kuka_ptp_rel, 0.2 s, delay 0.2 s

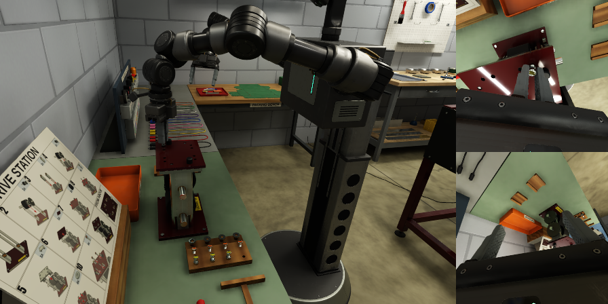R joints 119 70 -99 125 -70 19 95, 454 -333 1122, 25 40 -88, -85 53 0, 100. L joints 110 -4 -131 56 -65 40 -59, 652 99 1035, 0 0 -100, -50 -86 0, 12. Torso joints 764. Camera 667 950 1394, -24 -87 -43, -97 24 4

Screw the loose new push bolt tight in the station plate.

R: PTP_REL {A1 -0.09, A2 0.02, A3 -0.04, A4 0.03, A5 0.08, A6 -0.10, A7 -0.02}
L: PTP_REL {A1 -0.14, A2 0.09, A3 0.20, A4 -0.01, A5 -0.11, A6 -0.23, A7 -25.49}
L: GRIP(5.9)
